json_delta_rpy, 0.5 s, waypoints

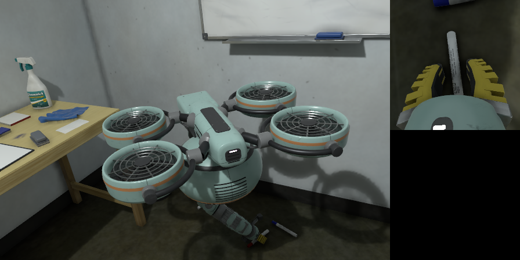R 140 -203 19, 25 -55 -80, -90 -43 1, 38. Camera -1059 260 1273, 88 -16 -44, -24 -96 -13

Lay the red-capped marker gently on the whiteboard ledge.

{"arm": {"position": {"x": 0.6, "y": 1.3, "z": -2.0}, "rotation": {"roll": 0.0, "pitch": -0.3, "yaw": 0.0}, "grip": 0.42}}
